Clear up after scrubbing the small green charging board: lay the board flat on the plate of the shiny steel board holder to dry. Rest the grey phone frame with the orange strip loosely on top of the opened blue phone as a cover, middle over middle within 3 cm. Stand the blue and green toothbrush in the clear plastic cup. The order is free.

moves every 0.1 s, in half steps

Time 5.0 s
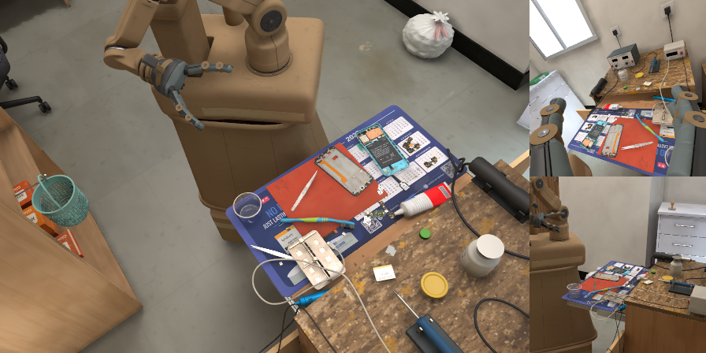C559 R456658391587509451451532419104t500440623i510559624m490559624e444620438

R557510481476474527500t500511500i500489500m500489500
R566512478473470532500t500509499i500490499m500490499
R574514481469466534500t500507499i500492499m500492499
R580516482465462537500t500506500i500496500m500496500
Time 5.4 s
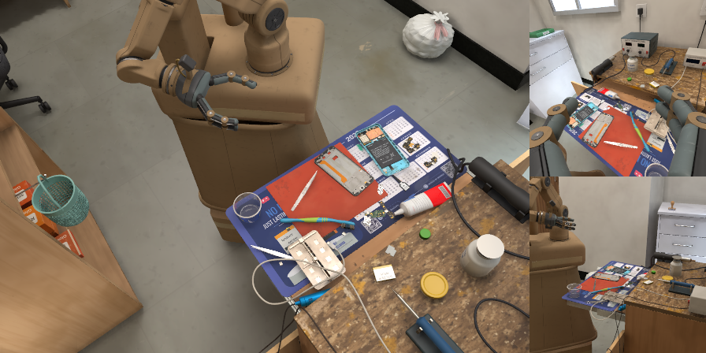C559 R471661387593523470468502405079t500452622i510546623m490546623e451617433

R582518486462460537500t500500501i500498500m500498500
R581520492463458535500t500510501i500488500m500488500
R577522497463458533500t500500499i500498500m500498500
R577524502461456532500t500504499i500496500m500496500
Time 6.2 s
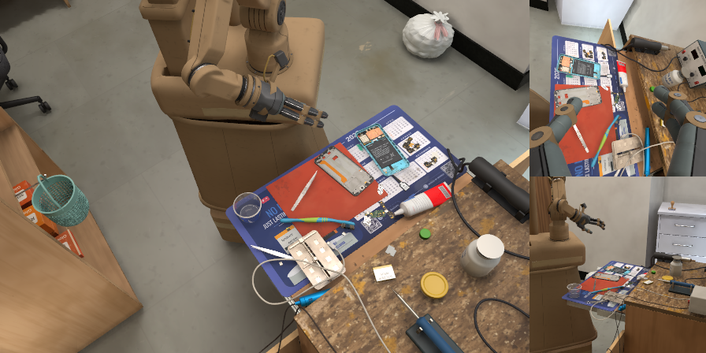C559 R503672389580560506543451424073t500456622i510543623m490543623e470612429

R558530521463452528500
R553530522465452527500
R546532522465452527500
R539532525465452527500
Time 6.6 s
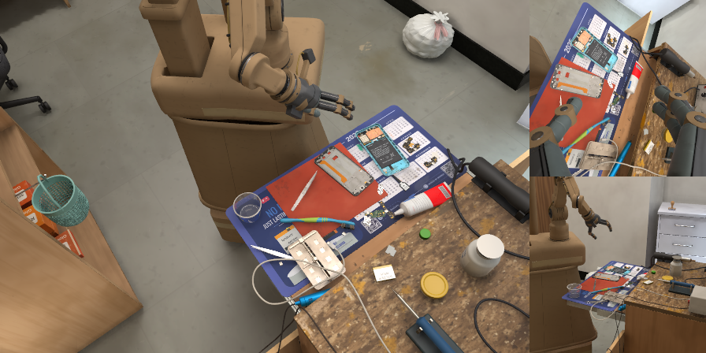C559 R514680394562578514575447461074t500456622i510544623m490544623e478609432

R533532523465452527500
R528532522466452525500
R522532520466452525500
R516532516465452527500
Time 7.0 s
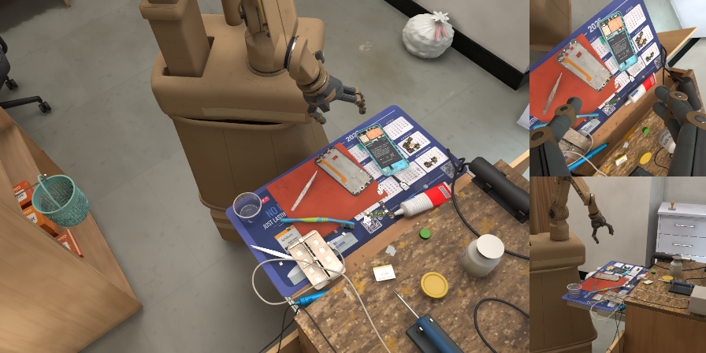C559 R519687399540591509591459506074t500455622i510544623m490544623e484608437

R511528512463452525500
R509526508463454525500
R507524505464456524500
R506520502466458521500
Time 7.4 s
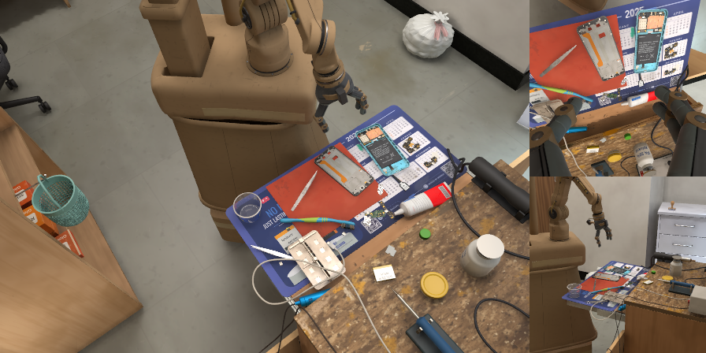C559 R520693400521597493587484546074t500455622i510544623m490544623e487607441

R506514502473464515500
R506512499478472511500
R505510496482478509500
R504506498487484505500
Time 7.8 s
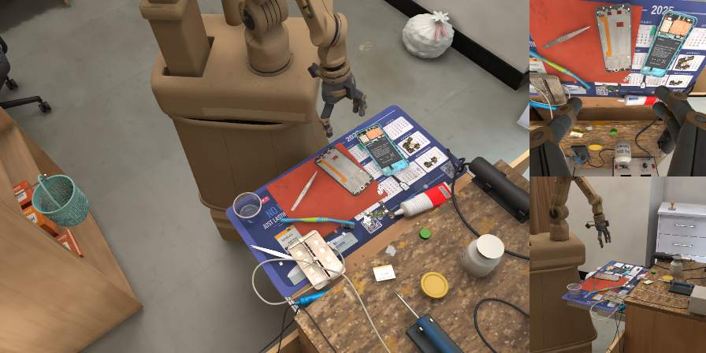C559 R521695400516597481576500565074t500455622i510544623m490544623e488606444

R503502499493492503500
hold
hold
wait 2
R502502497
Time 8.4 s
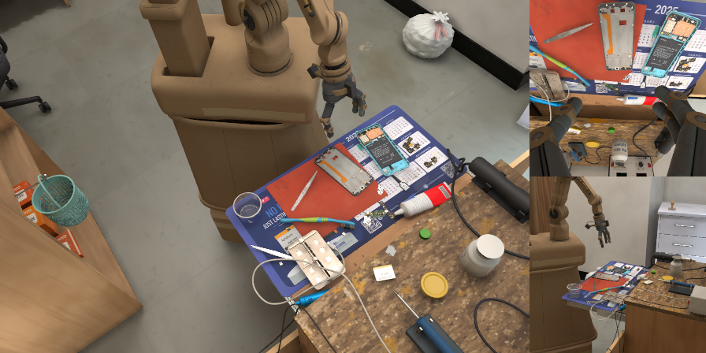C559 R521695400516597479575502566074t500455622i510544623m490544623e488606444

hold
hold
hold
R501504498
R501516498e500514500
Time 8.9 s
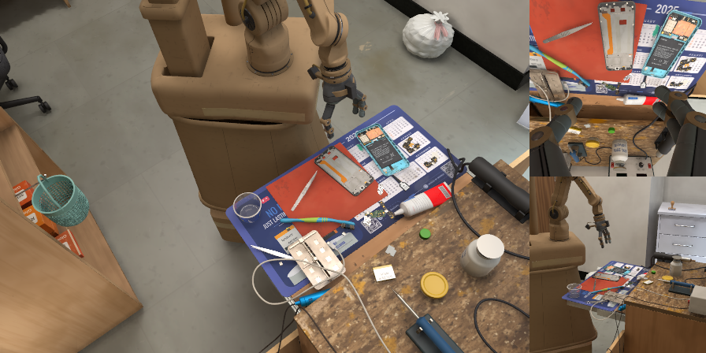C559 R521696400516597479575502566074t500455622i510544623m490544623e488606444

R501530498e499530502
R501542498e500540500
R501552498e503542495
R501550498e503542495
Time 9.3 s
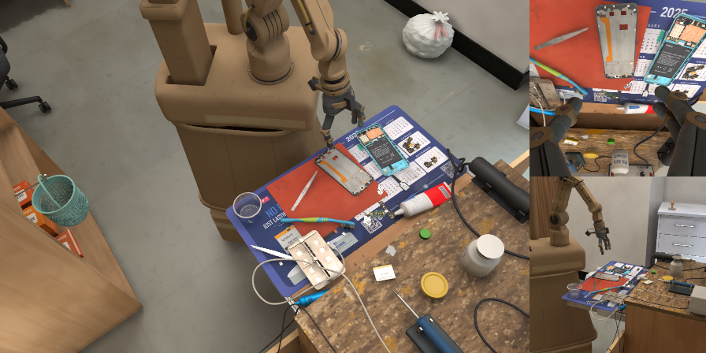C559 R521706400516597479575502566074t500455622i510544623m490544623e489614443

R503542499e500540500
R502540501e499540502
R500538500e499540502
R501538498e499540502
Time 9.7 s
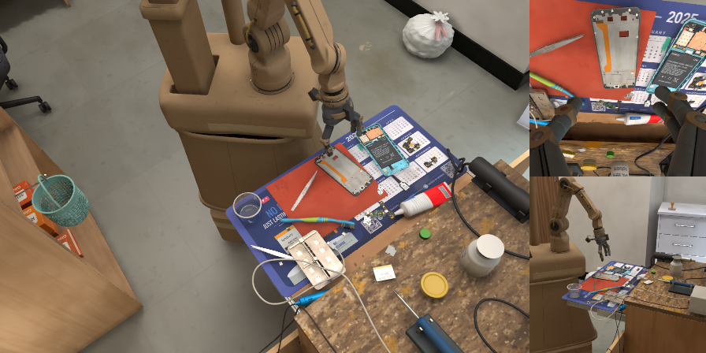C559 R521715400516597479575502566074t500455622i510544623m490544623e489623443

R501540498e500540500
R501538498e500540500
R501530498e497538505
R501516498e495526507
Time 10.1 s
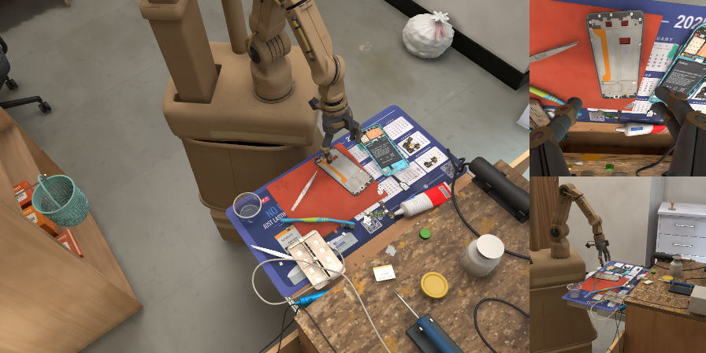C559 R521722400516597479575502566074t500455622i510544623m490544623e488632443

hold
hold
hold
hold
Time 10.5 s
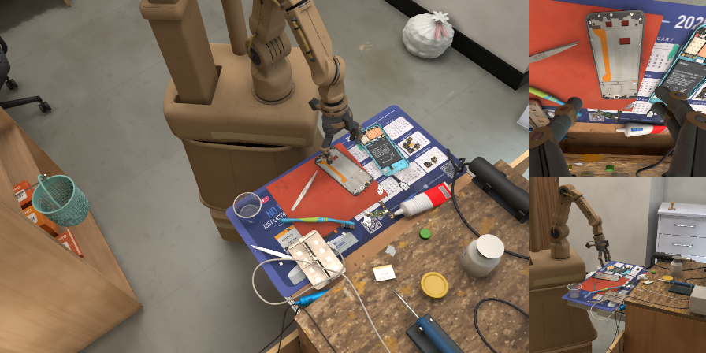C559 R521722400516597479575502566074t500455622i510544623m490544623e488633444

R503524495509500508500
R507548490517498514500
R509560487522498518500
R509562487522500518500
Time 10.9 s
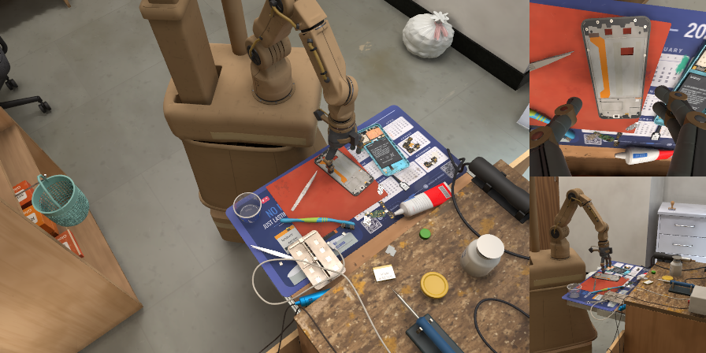C559 R522733398505600493574501567074t500455622i510544623m490544623e495638434

R508558491518500513500
R506552495512500508500
R502540497
R501526498
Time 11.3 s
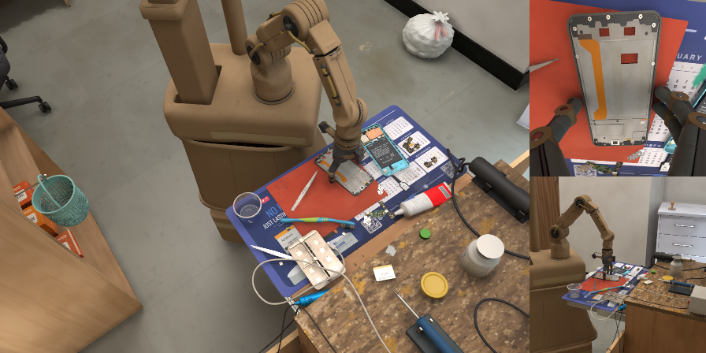C559 R523741397500600500574500567074t500456622i510544622m490544623e502645425

R500520500
hold
hold
Ri500500502
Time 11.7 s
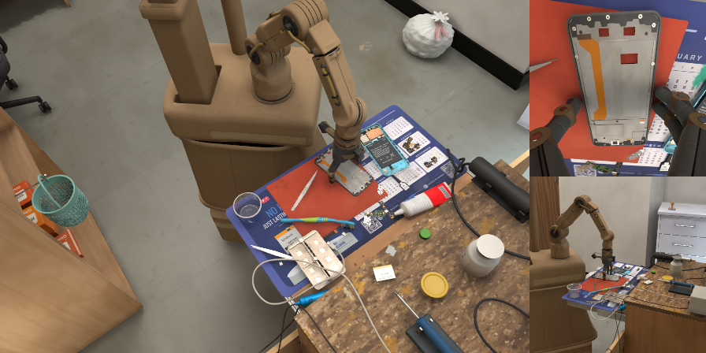C559 R523742397500600500574500567074t500455622i510544622m490544623e502645425

hold
hold
hold
Ri500500503
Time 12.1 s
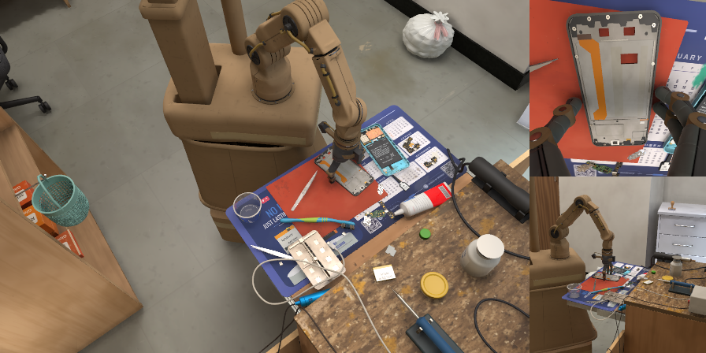C559 R523742397500600500574500567074t500455622i510544622m490544623e502645425

hold
Rt500505496i500493495m500495495
Rt500509492i500488488m500489489
R499516497t500514487i500486487m500495497
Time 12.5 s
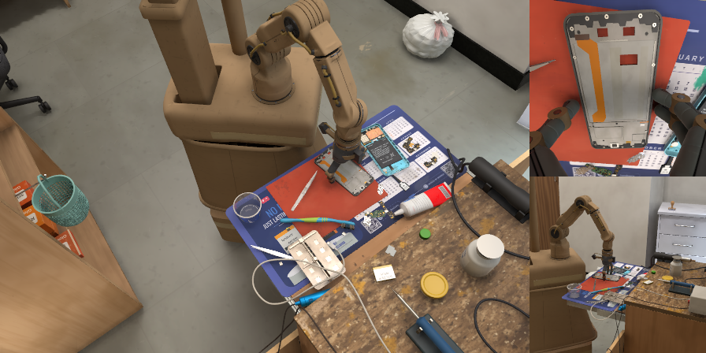C559 R523743398500600500574500567071t500455616i510536615m490545617e502646425

Rt500517490i500487491m500499504
Rt500513496i500499501m500493504
Rt500509503i500491501m500485499
R500508500t500511505i500483499m500479496
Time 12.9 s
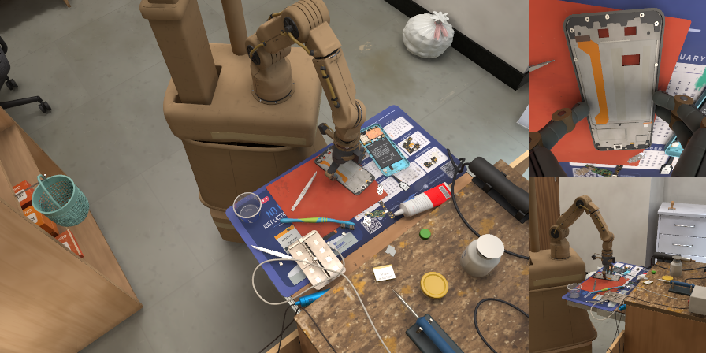C559 R523743397501600500574499567061t500465613i510538613m490544618e502646425

Rt500513503i500479496m500477496
Ri500480496m500479496
Rt500516499i500484497m500479497
R498510496503500499500
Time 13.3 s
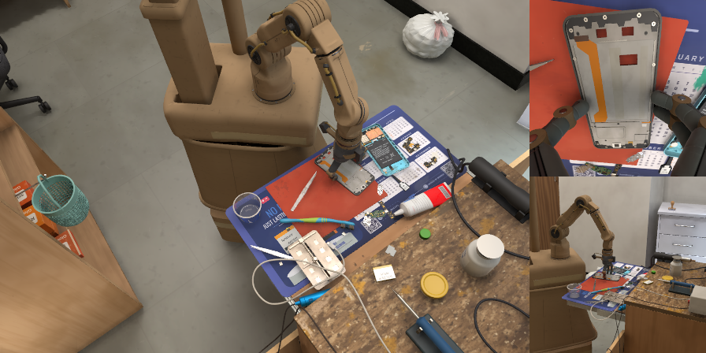C559 R523742398499600498574502567061t500464616i510537614m490543618e502646426

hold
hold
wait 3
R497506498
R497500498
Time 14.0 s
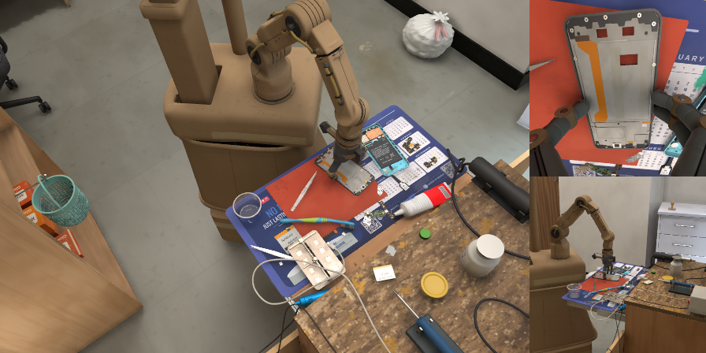C559 R523742398498600499574502567061t500465617i510537614m490543618e503646426

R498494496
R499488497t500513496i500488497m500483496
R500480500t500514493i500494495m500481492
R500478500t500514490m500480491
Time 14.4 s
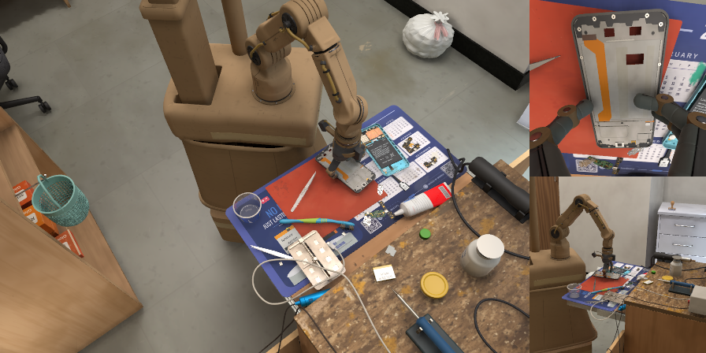C559 R523739397499600500574501567048t500469616i510520608m490541616e501644427

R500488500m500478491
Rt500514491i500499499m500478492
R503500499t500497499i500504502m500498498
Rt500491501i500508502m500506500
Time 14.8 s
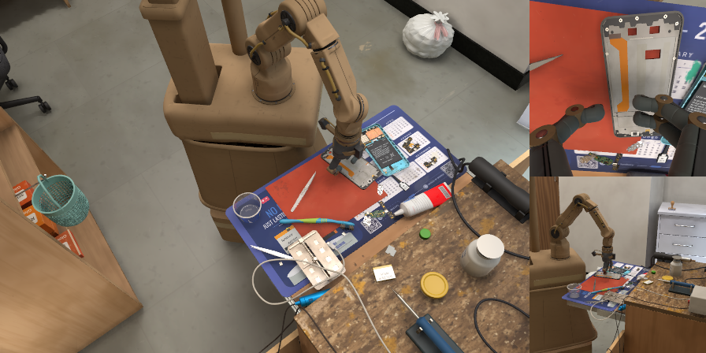C559 R523738397500600500574500567028t500479608i510521608m490521608e500643427

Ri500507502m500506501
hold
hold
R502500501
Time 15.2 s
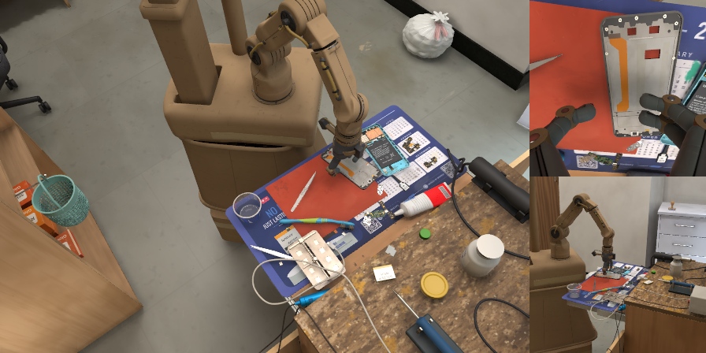C559 R523738397500600500574500567040t500472608i510526609m490526609e500643427

R504500505t500495501i500506502m500506502
R507500507500498500500t500491506i500512508m500512508
R508500510499498502500t500486512i500514513m500515513
R508500513499498502500t500488511i500509510m500509510
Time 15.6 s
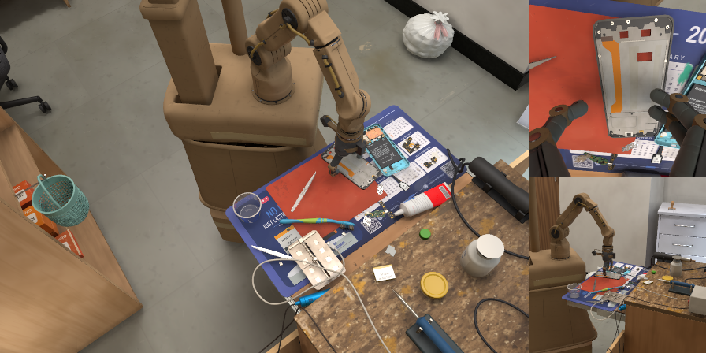C559 R524738400499600499573501568065t500461618i510540619m490540619e501643428

R510500514t500493507i500506506m500505506
R510498514500498500500m500502503
R509498511
R507500507500498500500t500499500
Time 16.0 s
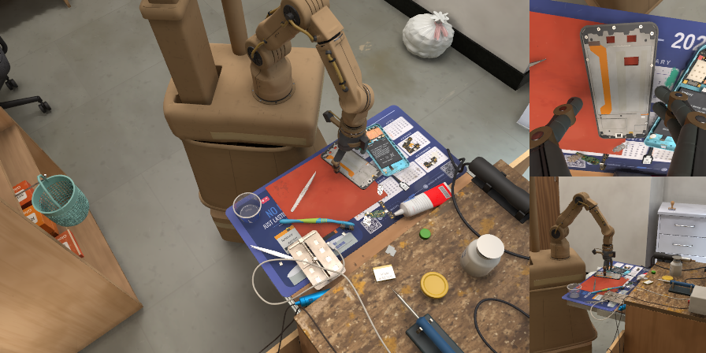C559 R526737402499600499573502569073t500456622i510544623m490544623e502642430

R505502506
hold
hold
hold
R500514500
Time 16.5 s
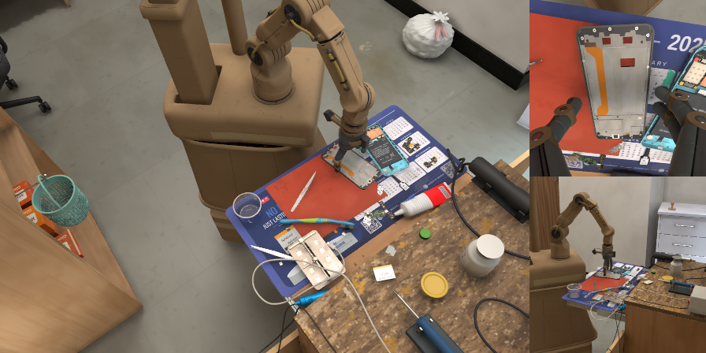C559 R526737403499600499572502569074t500455622i510544623m490543623e502642431

R500528500
R501530498
R501524498
R500518500
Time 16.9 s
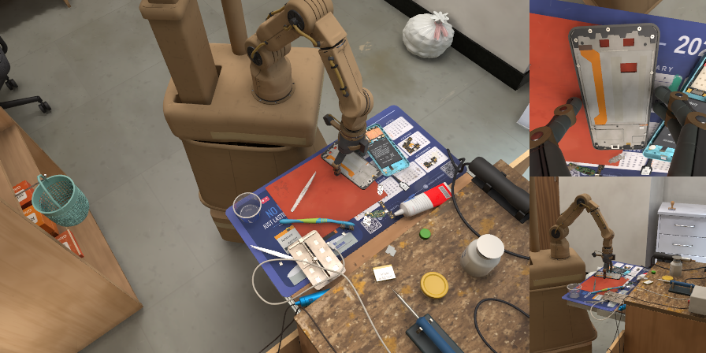C559 R526742403500600499572501569074t500455622i510544623m490544623e504644429

hold
hold
Rt500502500i500499500m500499500
Rt500507495i500493493m500493493
Rt500511491i500487487m500487487
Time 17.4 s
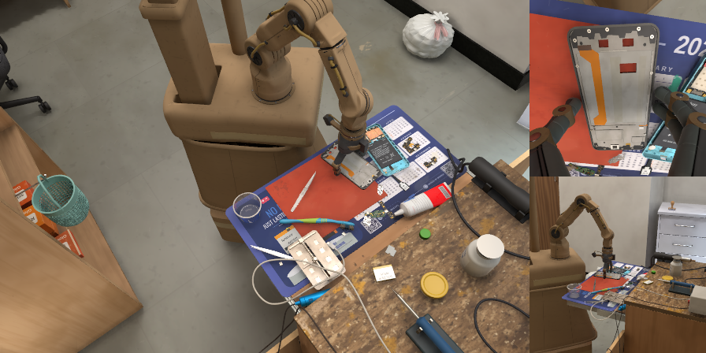C559 R526742403499600499572501569074t500454620i510543621m490543621e504644429

Rt500515488i500486488m500486488
Rt500516494i500495498m500497499
Rt500509501m500498503
Rt500506503i500496503m500496503
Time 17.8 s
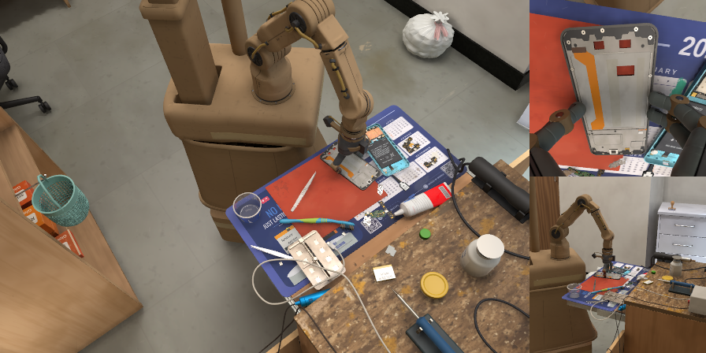C559 R526743403499600498572502569059t500462613i510535613m490535613e504645428

Rt500507502m500495501
Rt500509501i500495500
Rt500511500i500494500m500494500
hold
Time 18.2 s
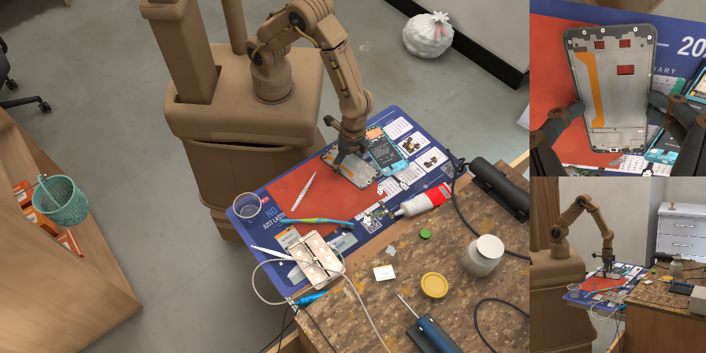C559 R526743403499600498572502569059t500460616i510534615m490534615e504645429

Rt500513499i500493499m500493499
hold
Rt500514498i500492499m500492499
hold
Rt500516498i500491499m500491499
hold
Rt500517497i500490498m500489498
R501506498
R501502498t500519497i500488498m500488498
R503498499
R501494498t500521494i500487496m500487496
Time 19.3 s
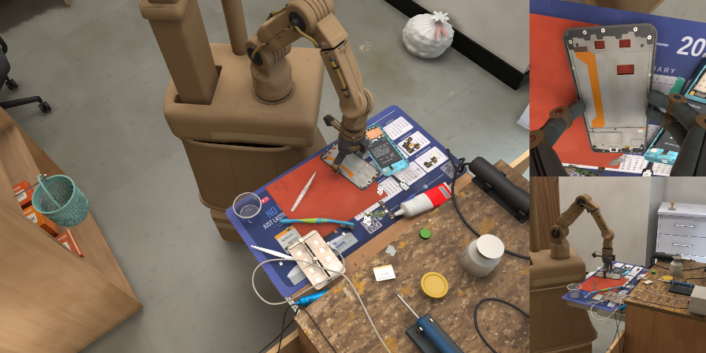C559 R526742403498600498572502569059t500461616i510534615m490534615e504645429

R500490500
R500486500500500500500
R501484498
R501482498
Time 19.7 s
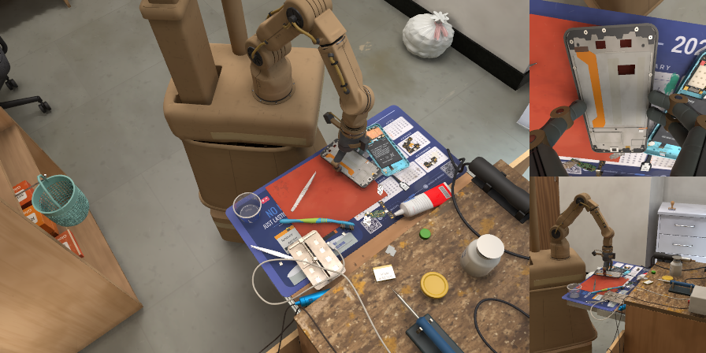C559 R526739403499600498572502569059t500462616i510535614m490535614e503643430

R500488500
hold
R501500498
hold
hold
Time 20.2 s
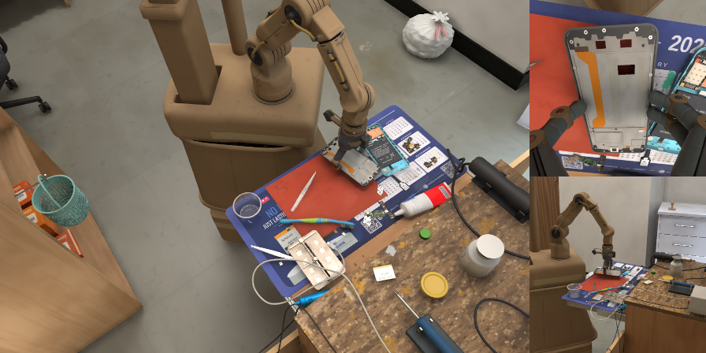C559 R526738403499600498572502569059t500462616i510535614m490535614e502642431

R511500505500504500500
R526498511500510500500
R539496517500518500500
R552496524500522500500
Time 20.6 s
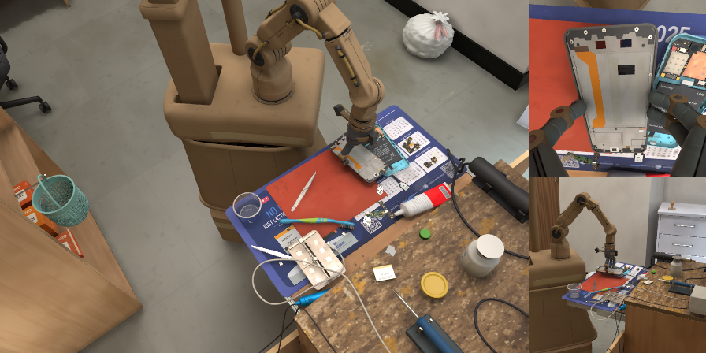C559 R533737406498600498579503561059t500462616i510535614m490535614e505643432

R558496528500526500500
R564494530501528498500
R558500525501524498500
R546512522501520498500
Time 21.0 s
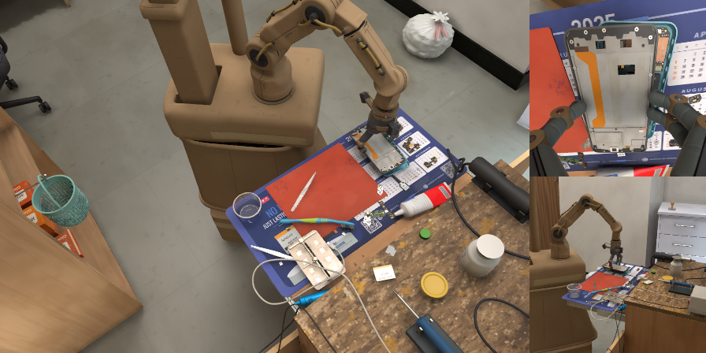C559 R545737412497600498589503546059t500462616i510535614m490535614e511646435

R530520513501514498500
R512522504
R501516498
hold
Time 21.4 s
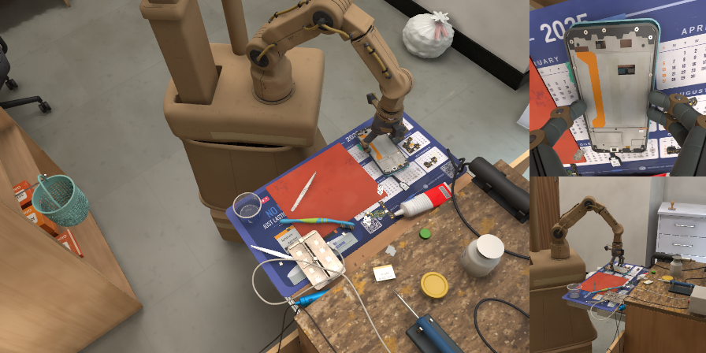C559 R548741414498600499591502542059t500462616i510535614m490535614e515649435

hold
R500500500t500519495m500486497
R500498500t500509498i500493499m500493499
R501496498t500500501i500500501m500500501
R501496498t500499501i500501501m500501501
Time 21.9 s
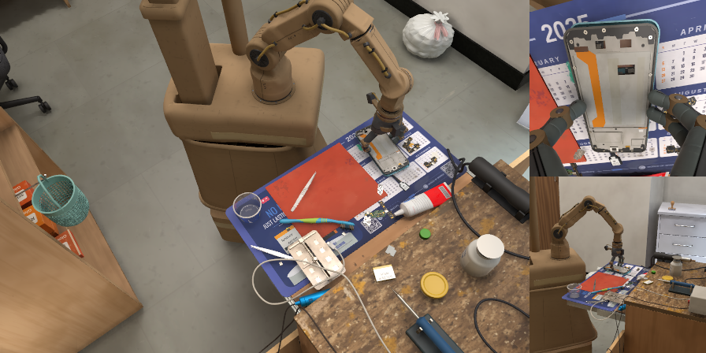C559 R548740414498600499591502542059t500461617i510535615m490535615e515649435

Rt500498503i500502503m500502503
R500498500t500496504i500505505m500505505
Rt500496505i500506507m500506507
R501498498i500505506
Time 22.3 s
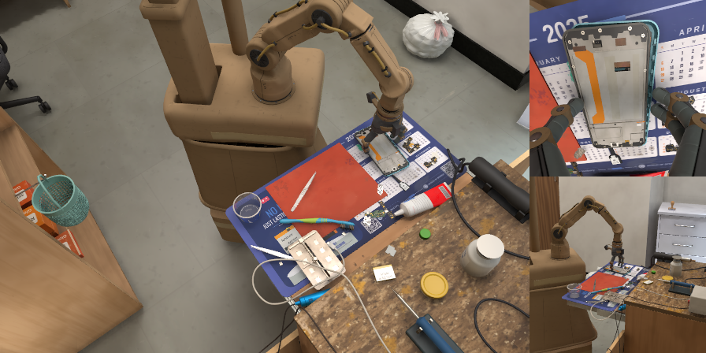C559 R548740414498600499591502542070t500457621i510542621m490542621e514648435

R501498498m500502503
R498492499
R498484499
R501474498
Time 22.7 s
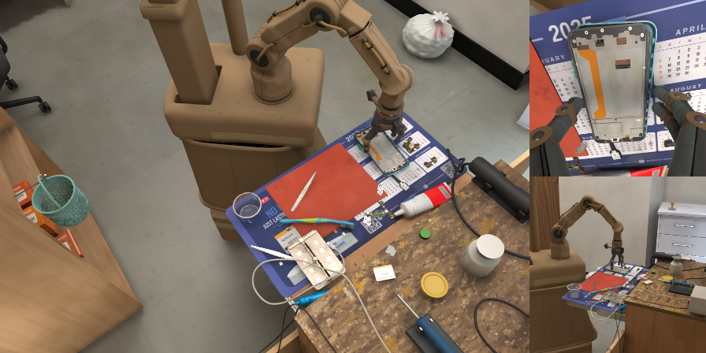C559 R548737414498600499591502542072t500456623i510543623m490543623e513647435

R501468498
R500478500
hold
hold
hold
